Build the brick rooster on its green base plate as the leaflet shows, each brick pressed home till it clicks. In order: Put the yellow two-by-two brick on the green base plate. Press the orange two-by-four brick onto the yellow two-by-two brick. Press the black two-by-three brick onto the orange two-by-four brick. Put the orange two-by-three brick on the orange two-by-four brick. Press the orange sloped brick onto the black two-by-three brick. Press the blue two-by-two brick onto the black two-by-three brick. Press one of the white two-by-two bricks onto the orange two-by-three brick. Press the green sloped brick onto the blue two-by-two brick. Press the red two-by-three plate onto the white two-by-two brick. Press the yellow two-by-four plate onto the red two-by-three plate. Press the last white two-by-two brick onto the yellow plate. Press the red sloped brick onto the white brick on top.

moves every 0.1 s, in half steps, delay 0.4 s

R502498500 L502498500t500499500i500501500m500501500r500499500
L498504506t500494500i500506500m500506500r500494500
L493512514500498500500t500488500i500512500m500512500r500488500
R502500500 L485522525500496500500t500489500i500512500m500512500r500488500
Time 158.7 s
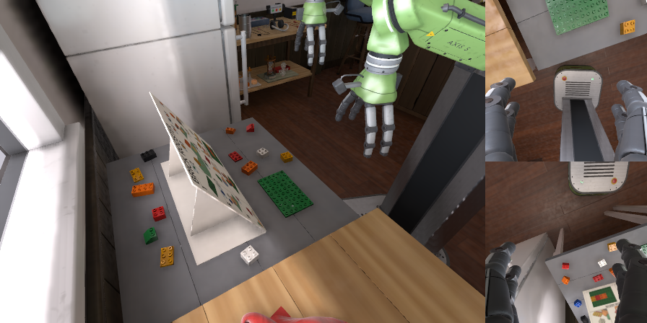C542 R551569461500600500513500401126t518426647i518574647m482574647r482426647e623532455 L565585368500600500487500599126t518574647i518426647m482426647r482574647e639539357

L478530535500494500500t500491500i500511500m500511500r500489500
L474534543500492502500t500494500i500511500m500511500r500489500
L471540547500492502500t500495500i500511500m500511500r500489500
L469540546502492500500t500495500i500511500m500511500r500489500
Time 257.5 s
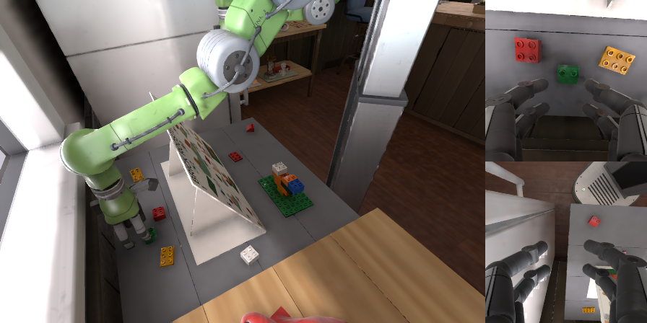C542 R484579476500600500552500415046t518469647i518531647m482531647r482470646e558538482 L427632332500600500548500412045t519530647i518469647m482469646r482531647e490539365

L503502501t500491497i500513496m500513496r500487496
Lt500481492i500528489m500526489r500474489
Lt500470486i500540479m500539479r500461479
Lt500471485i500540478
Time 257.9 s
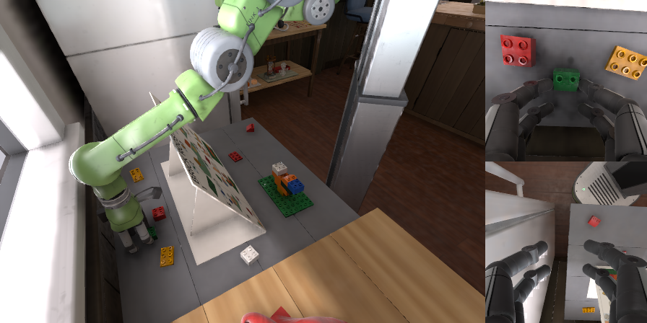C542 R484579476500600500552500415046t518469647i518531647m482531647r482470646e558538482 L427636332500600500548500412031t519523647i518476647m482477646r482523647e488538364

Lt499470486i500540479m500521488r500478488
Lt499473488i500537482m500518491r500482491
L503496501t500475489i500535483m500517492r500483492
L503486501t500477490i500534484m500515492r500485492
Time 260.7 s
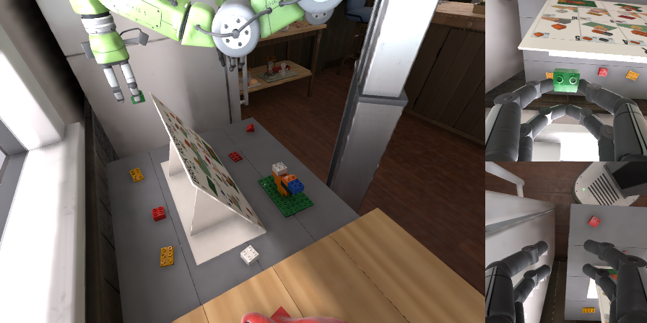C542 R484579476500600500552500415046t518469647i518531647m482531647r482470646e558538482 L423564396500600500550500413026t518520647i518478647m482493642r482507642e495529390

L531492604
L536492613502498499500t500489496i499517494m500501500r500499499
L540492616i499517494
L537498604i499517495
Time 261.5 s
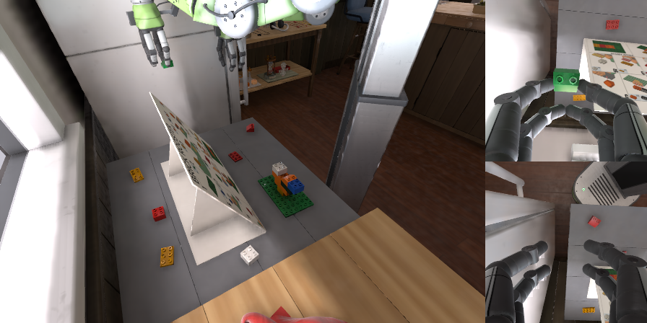C542 R484579476500600500552500415046t518469647i518531647m482531647r482470646e558538482 L434560439500600499551499414026t518520647i518478647m482493642r482507642e498525405

L505502502i499518494
Li499517494m500501500
Li498517494
Li498517494
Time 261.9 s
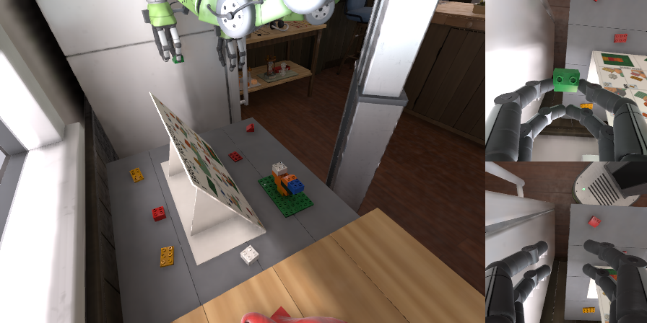C542 R484579476500600500552500415046t518469647i518531647m482531647r482470646e558538482 L438562448500600499551500414026t518520647i518478647m482493642r482507642e498527409

Li498517494 B499499503
Li498517494 B498498509
Li498517494 B496495517
Lt500489496i498517494r500499500 B495493525
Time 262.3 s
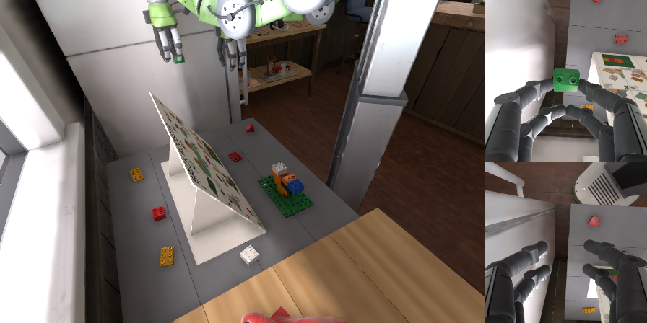C542 R484579476500600500552500415046t518469647i518531647m482531647r482470646e558538482 L438562448500600500551500414026t518520647i518478647m482493642r482507642e498527409

Li498517494 B493491532
Li498517494 B492490538
Li498517494 B490488544
Li498517494 B489486550
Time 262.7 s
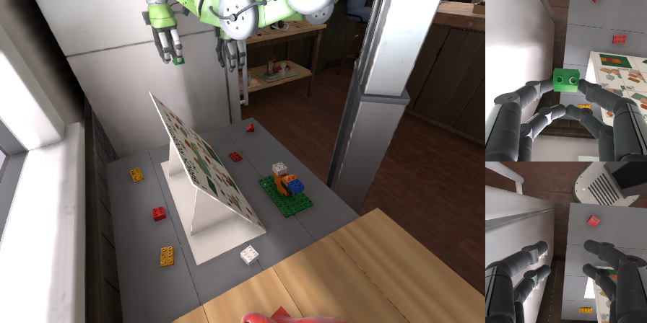C542 R484579473500600500557500418046t518469647i518531647m482531647r482470646e557538482 L439562442500600500556500417026t518520647i518478647m482493642r482507642e501527407

Li498517494 B488485556
Li498517494 B487483562
Li498517494 B486482566
Li498517494 B485480570
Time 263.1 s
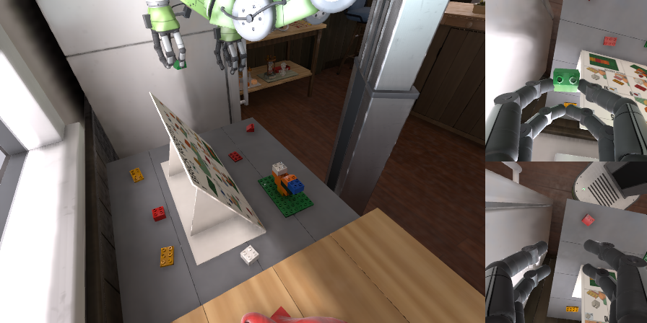C542 R484579466500600500567500425046t518469647i518531647m482531647r482470646e556538485 L444562430500600500565500424026t518520647i518478647m482493642r482507642e510527403

L502498502i498517494 B484479574
Li498517494 B484479577
Li498517494 B483478580
Li498517494 B483477582
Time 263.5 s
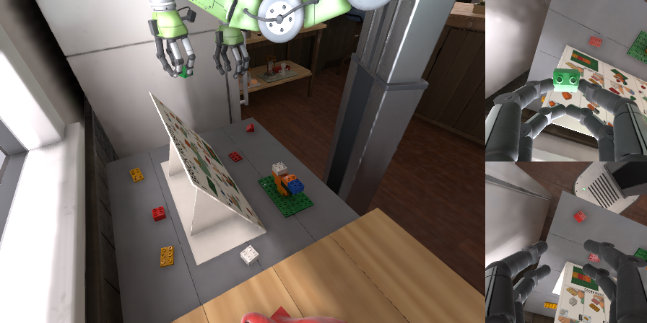C542 R487579454500600500582500442046t518469647i518531647m482531647r482470646e553538488 L455562410500600500581500441026t518520647i518478647m482493642r482507642e524527398

Li498517494 B483476584
Li498517494 B483476584
Li498517494 B482476585
Li498517494 B482477584
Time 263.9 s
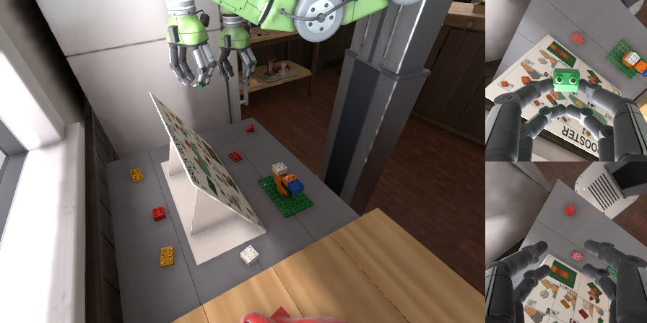C542 R492579443500600500592500461046t518469647i518531647m482531647r482470646e548538490 L470562394500600500591500459026t518520647i518478647m482493642r482507642e542527397

Li498517494 B483477582
Li498517494 B483477581
Li497517494 B484478579
Li497517494 B484479576
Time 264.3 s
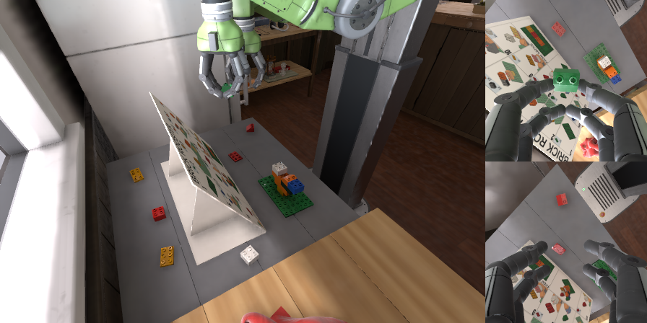C542 R501579431500600500599500488046t518469647i518531647m482531647r482470646e543538492 L495562378500600500599500487026t518520647i518478647m482493642r482507642e561527400

Li497517494 B485480572
Li497517494 B486481568
Li497517494 B487482564
Li497517494 B487484559
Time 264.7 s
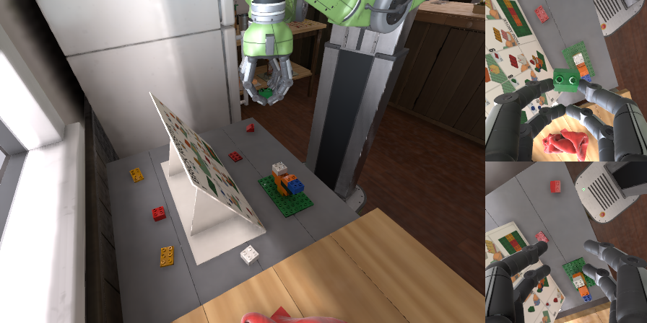C542 R511579424500600500600500509046t518469647i518531647m482531647r482470646e538538492 L515562370500600500600500508026t518520647i518478647m482493642r482507642e577527407

Li497517494 B488486554
Li497517494 B490487547
Li497517494 B491488541
Li497517494 B492491535
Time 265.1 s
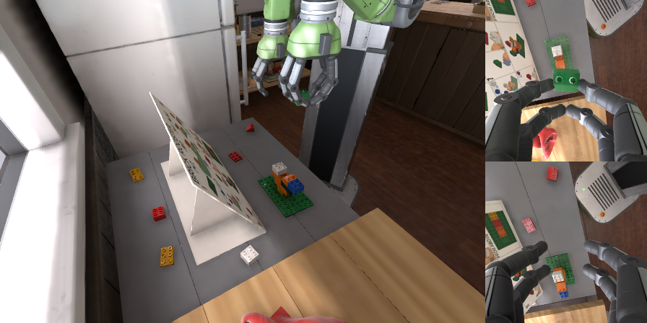C542 R520579419500600500596500528046t518469647i518531647m482531647r482470646e534538492 L535562368500600500596500527026t518520647i518478647m482493642r482507642e589527416

Li497517494 B494493529
Li497517494 B496494521
Li497517494 B497496514
Li497517494
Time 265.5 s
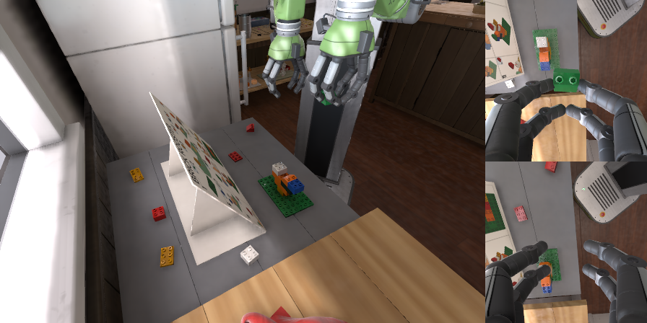C542 R527579417500600500591500541046t518469647i518531647m482531647r482470646e531538491 L548562368500600500592500539026t518520647i518478647m482493642r482507642e595527423

Li497517494
Li497517494
Li497517494
Li497517494
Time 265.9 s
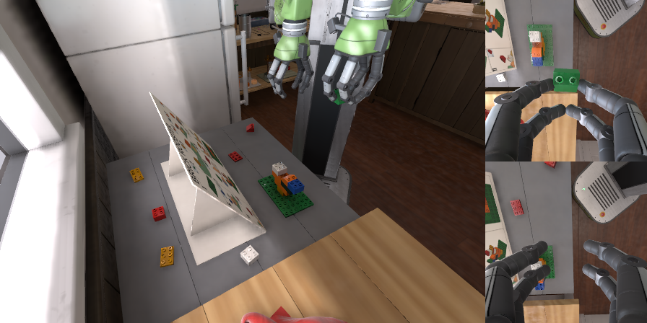C542 R529579417500600500589500545046t518469647i518531647m482531647r482470646e530538491 L553562369500600500590500543026t518520647i518478647m482493642r482507642e597527425

Li497517494
Li497517494
Li497517494
Li497517494
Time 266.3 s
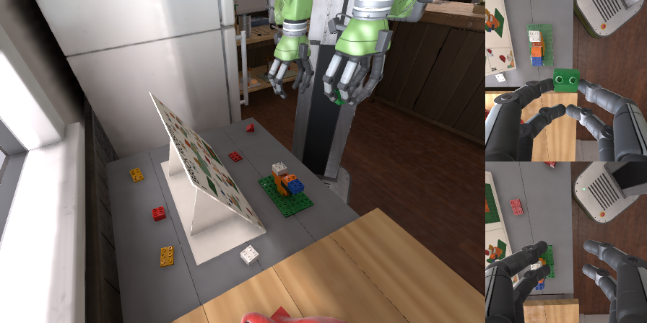C542 R530579417500600500590500545046t518469647i518531647m482531647r482470646e531538491 L553562368500600500590500543026t518520647i518478647m482493642r482507642e597527425

Li497517494
Li497517494
R501502502 L501502502i497517494
R501512502e499512498 L501512502i496517494e499512498
R501524502e499526498 L501524502i496517494e499526498
R501534502e499536498 L501534502i496517494e499536498
R501542502e500542500 L501542502i496517494e500544500
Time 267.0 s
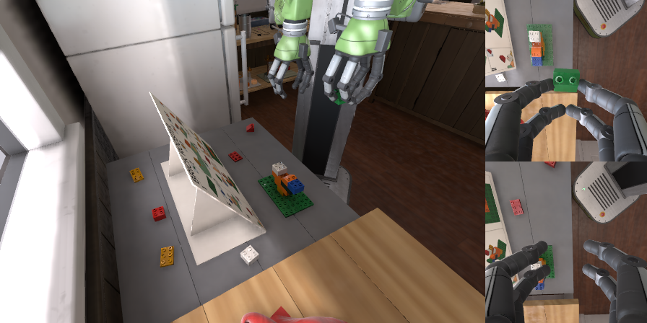C542 R530579417500600500590500545046t518469647i518531647m482531647r482470646e531538491 L553562368500600500590500543026t518520647i518478647m482493642r482507642e597528425

R501552502e500548500 L501552502i496517494e500550500
R501550502e500548500 L501550502i496517494e500550500
R501546502e499546498 L501546502i496517494e499548498
R501544502e499546498 L501542502i496517494e499544498
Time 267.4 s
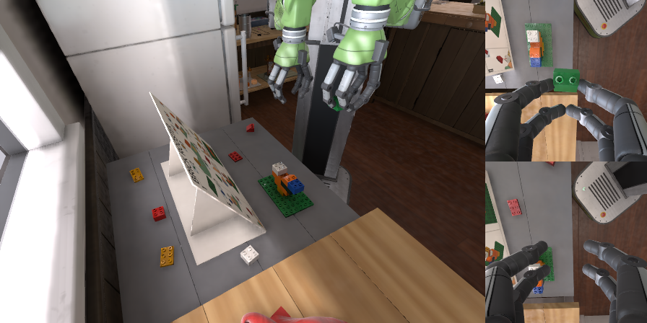C542 R529586417500600500590500545046t518469647i518531647m482531647r482470646e531546491 L553569368500600500590500543026t518520647i518478647m482493642r482507642e597535425

R501542502e499544498 L502540504i496517494e499542498
R501540502e499542498 L502540504i496517494e500542500
R501542502e499542498 L501542502i496517494e499544498
R501542502e499544498 L501542502i496517494e499542498
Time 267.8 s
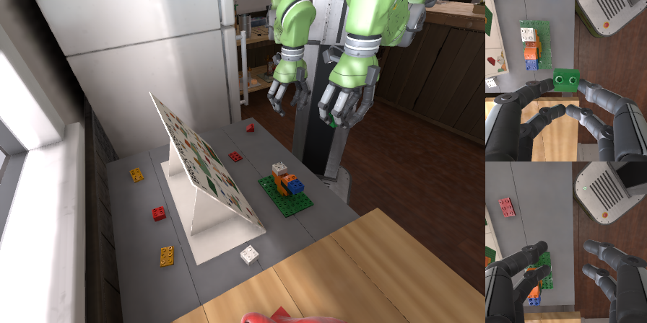C542 R530597417500600500590500545046t518469647i518531647m482531647r482470646e531556491 L553580368500600500590500543026t518520647i518478647m482493642r482507642e597546425

R501540502e499544498 L501540502i496517494e499542498
R501542502e499542498 L501542502i496517494e499544498
R501544502e499542498 L501542502i496517494e499544498
R501542502e499544498 L501540502i496517494e499542498
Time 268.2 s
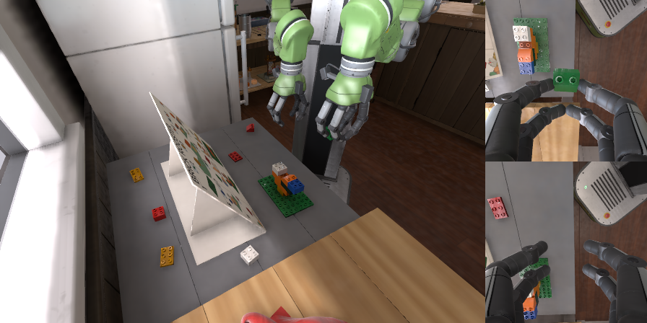C542 R530606417500600500589500545046t518469647i518531647m482531647r482470646e531565491 L553589369500600500590500543026t518520647i518478647m482493642r482507642e597555425

R501542502e499544498 L501542502i496517494e499542498
R501540502e499542498 L501542502i496517494e499542498
R501536502e501540497 L501536502i496517494e499538498
R501526502e500534496 L501526502i496517494e499530498
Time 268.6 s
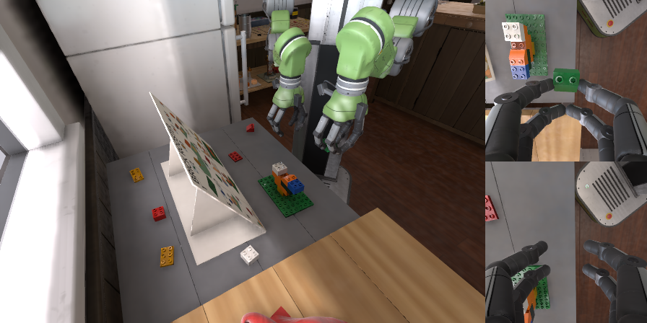C542 R530616417500600500589500545046t518469647i518531647m482531647r482470646e531575491 L553598369500600500590500543026t518520647i518478647m482493642r482507642e597564425

R503516501e500522496 L501516502i496517494e499520498
Li496517494
Re501502497 Li496517494e501502497
Li496517494
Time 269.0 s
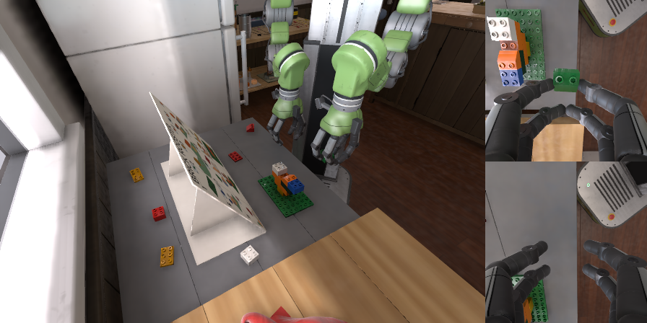C542 R529624417500600500590500545046t518469647i518531647m482531647r482470646e531583491 L553607369500600500590500543026t518520647i518478647m482493642r482507642e597573425

Li495517494
Li495517494
R496502497 L496500497i495517494
R488504481497500499500 L483498488500498500500i495517494
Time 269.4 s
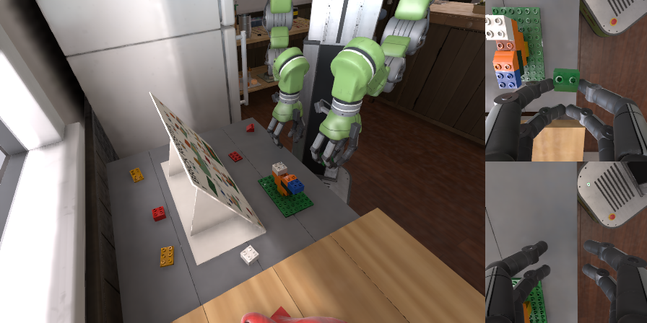C542 R530625417500600500590500545046t518469647i518531647m482531647r482470646e531585491 L553608369500600500590500543026t518520647i518478647m482493642r482507642e597574425

R478506462496500497500 L464498478i495517493e473488473
R468508440494500496500 L444496465498496501500i495517493e461472464
R458510427492500497500e494506467 L434496457499496503500i495518494m500501499e454466458
R455510420492500497500e494494474 L435496459499496503500t501487496i495519494m500502499r500497499e454470458
R455510420492500497500 L445496467499496503500i495519493m500503498r500497498
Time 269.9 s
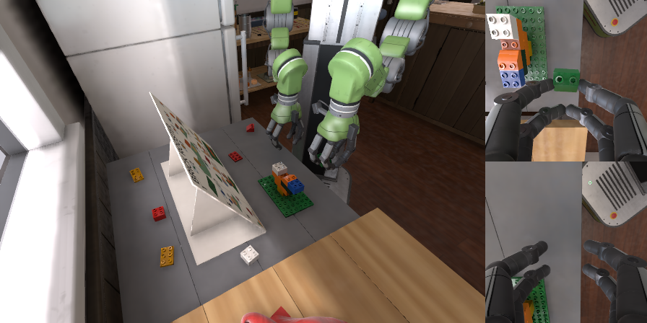C542 R527626413501600499590500545046t518469647i518531647m482531647r482470646e530585487 L549608366500600500590500544026t518520647i518478646m482493642r482507642e594572422

R462510430494500496500 L461500477i495520493
R472512449495500498500 L474502484i495519493m500502499r500498499
R486522476496500500500 L489500492498498501500t499488496i495518494m500501500r500499500
R498532496 L498498501i495517494
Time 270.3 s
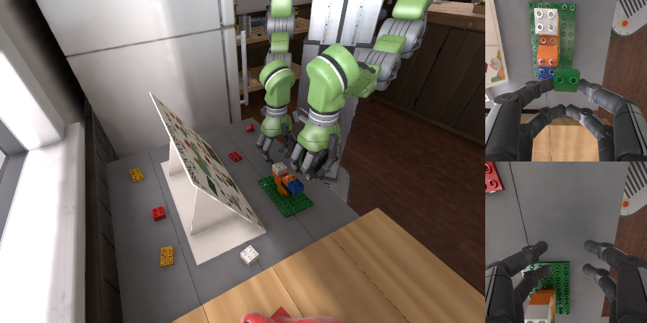C542 R518629396503600494589500545046t518469647i518531647m482531647r482470646e527584474 L535608357500600501588500547026t519521647i518478646m482493642r482507642e584565413

R503534505 Li495517494r500499500
R504526507 Li495517494m500501500
R503514505 Lt500489496i495517494
L502500499i495516495m500500499r500499500
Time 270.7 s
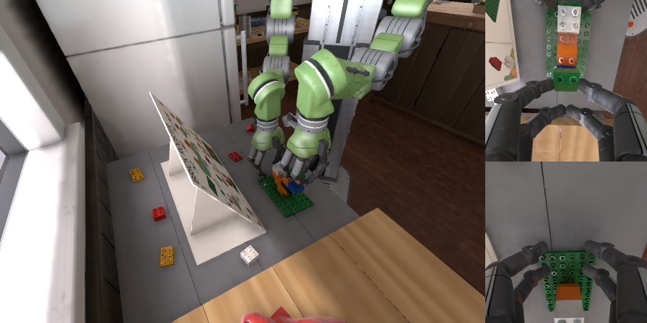C542 R514634388505600492589500545046t518469647i518531647m482531647r482470646e526585468 L532608355500600500588500548026t519521647i518478646m482493642r482507642e582564411

Rr500500501 Li495516495r500500499
Rm500501501 Li495516495
Li495517494m500501500
Rm500501502r500499501 Lt500487495i495519493m500503499r500497499
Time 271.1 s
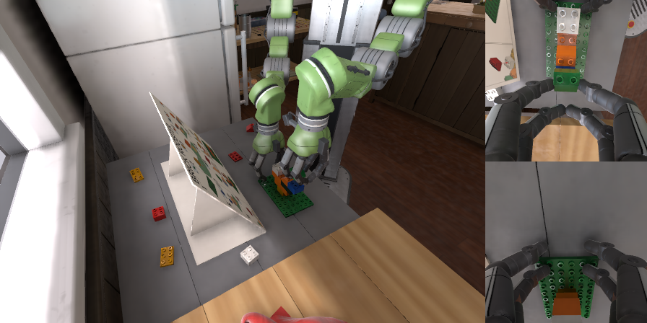C542 R514636389504599490589500545046t518469647i518531647m482530646r482469646e526586470 L532608355499600500588501548026t519521647i518478646m482493642r482507642e582564411

L500508500t500486495i495521493m500504499r500496499
L499520498501500497500i495521493
Rm500502502r500499501 L499524498i495520493
L499520498t500487495i495519493m500502499r500498499
Re499516498 L500516500t500488496i495518494m500501500e500502500
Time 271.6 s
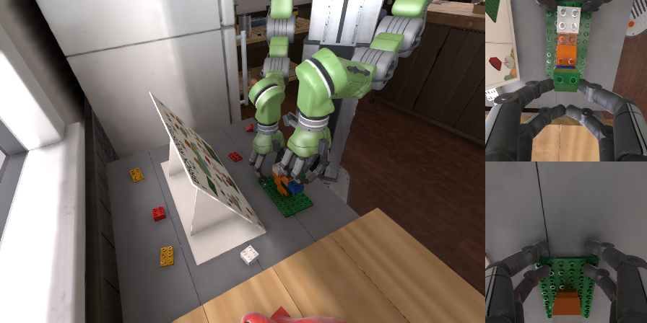C542 R514636389505599490589500545046t518469647i518531647m482530646r482469646e526586470 L532609355499600500588501548026t519520647i518478646m482493642r482507642e582565411

L501512502i495518494r500499500
Rm500503501r500499501 L501508502i495517494
R500514504 Lt500489496i495517494m500501500
Li495516494r500500499
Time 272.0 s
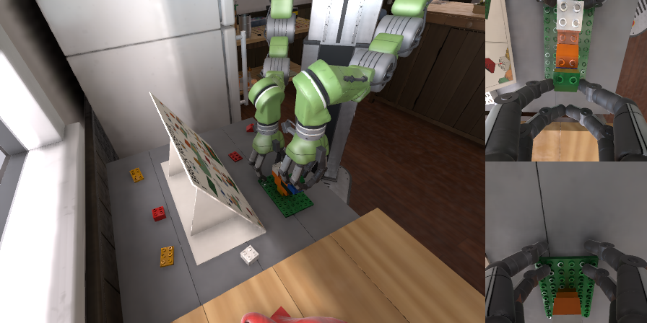C542 R514636389505599490589500545046t518469647i518531647m482530646r482470646e526587470 L532613354500600500588499548026t519520647i518478646m482493642r482507642e581566411

Li495516495m500500499
Rr500498501 Li495516495r500501500
L501500502i495517494m500501499r500499500
Rm500503502 L501494502t500487495i495519493m500503499r500496499
L501494502501500502500t500486495i495521492m500504498r500495498
Rr500497501 L502496499502500504500i495520492
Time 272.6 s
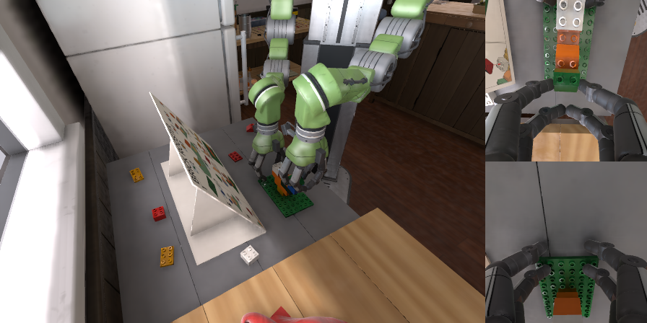C542 R514636389505599490589500545046t518469647i518531647m482531646r482470647e526588469 L532614355500600500588500548026t519521647i518478646m482493642r482508642e582566411

L503502496i495520493m500503499r500497499
L501506497i495519493
L500506500i495519493
Rr500497501 Lt500487495i495519493m500502499r500498499
Rm500504502 Li495518493
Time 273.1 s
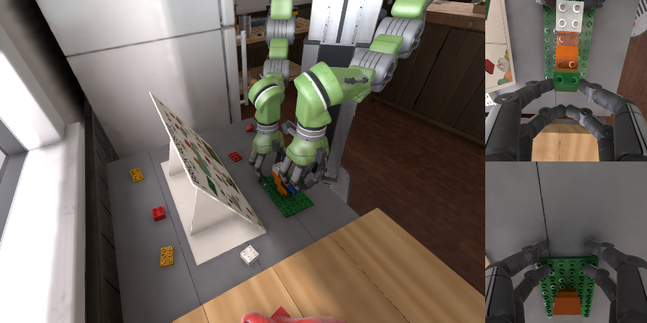C542 R514636389505599490589500545046t518469647i518531647m482530647r482470647e526588469 L532614355499600501588500548026t519520647i518478646m482493641r482506642e582566411

Lt500487496i495518494
Li495519493
Rr500496501 L501506502502500499500i495519493
L503514505504500500500i495519493
Rm500505501 L502520508i495518494
L503522510i495518495m500501500r500499500
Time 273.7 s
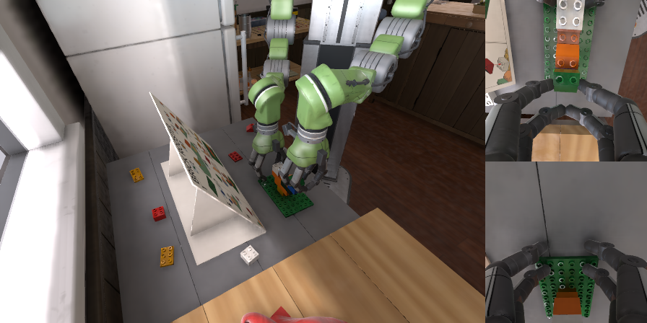C542 R514636389505599490589500545046t518469647i518531647m482530647r482470647e526588469 L532614354499600501588500548026t519520647i518478646m482493642r482507642e582566411

L502520513t501489496i495518495
Li495518495
Li495518494
Rm500505502 L501510506t500491497i495518494m500501500r500499499
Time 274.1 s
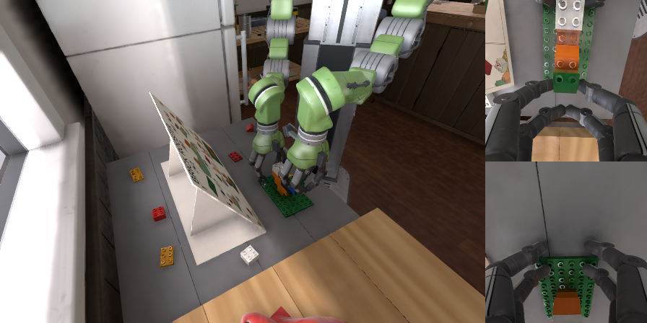C542 R514636389505599490589500545046t518469647i518531647m482530646r482470646e526588469 L532616355498600503588500548026t518519647i518477646m482493642r482507642e582567410

Rr500495501 Li495518494
L501510506504502498500t500490497i495519494m500501499
L498510505i495519494m500502499r500498499
Rm500506502 Li495520494
L501510506502502499500t500489496i495519494m500502499
Li495519494
